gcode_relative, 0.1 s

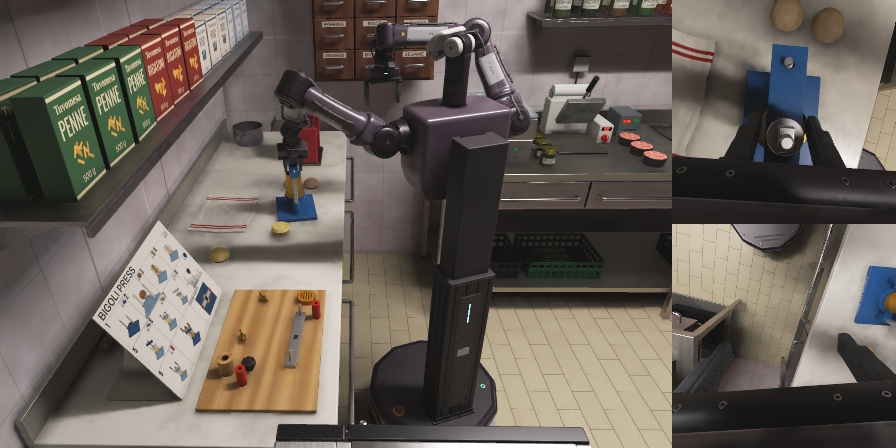R 438 74 430, 0 0 -100, 0 100 0, 110. L 498 416 189, 41 -7 -91, -16 -99 0, 46. Base. Camera -1226 774 973, 82 -25 -51, -30 -95 -2

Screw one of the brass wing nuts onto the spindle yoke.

G4 P0
